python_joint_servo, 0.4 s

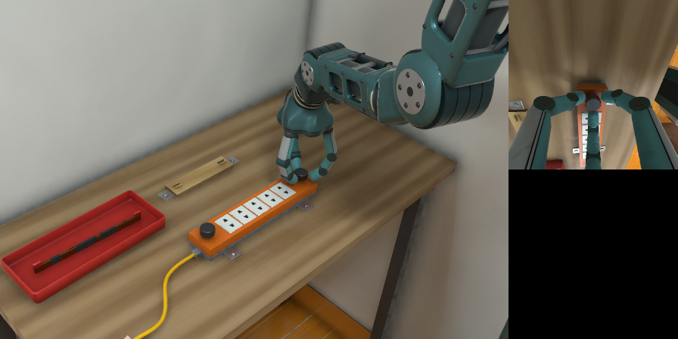R joints 18 3 72 -6 -41 -169, 407 -113 48, -9 4 -99, -90 43 10, 30, tips 0 -23 152, 20 12 153, -20 12 152. Torso joints 830. Base. Camera -174 577 733, 57 -56 -61, -67 -74 5
arm.servo_j([0.315, 0.059, 1.249, -0.111, -0.719, -2.953])
arm.gripper.move(0.030)
arm.move_thumb(0.000, -0.023, 0.152)
arm.move_index(0.020, 0.012, 0.153)
arm.move_middle(-0.020, 0.012, 0.152)
torso.move(0.830)
base.move(0.000, 0.000, 0.000)

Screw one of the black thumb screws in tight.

arm.servo_j([0.310, 0.059, 1.251, -0.137, -0.724, -2.909])
arm.gripper.move(0.020)
arm.move_thumb(0.000, -0.018, 0.152)
arm.move_index(0.015, 0.009, 0.153)
arm.move_middle(-0.017, 0.010, 0.153)
